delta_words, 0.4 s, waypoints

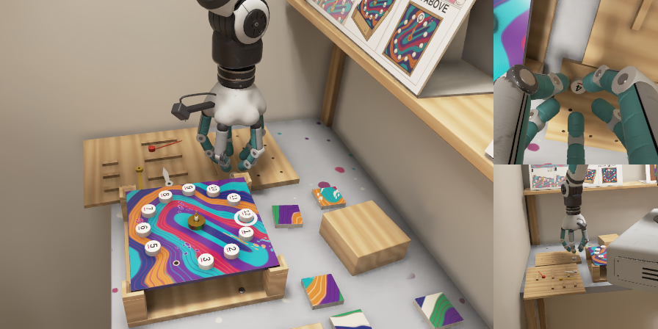R -3 441 618, -1 100 0, 37 1 93, 33, tips 0 -24 147, 23 -8 147, 15 20 146, -14 20 146, -23 -8 146. Base. Camera 510, 3 59 80, 100 -5 0

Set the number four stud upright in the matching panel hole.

R right 6 down 24 away 8 tipaway 0 open 1t500501500i500500500m500501500r500501500l500500500 B500500500
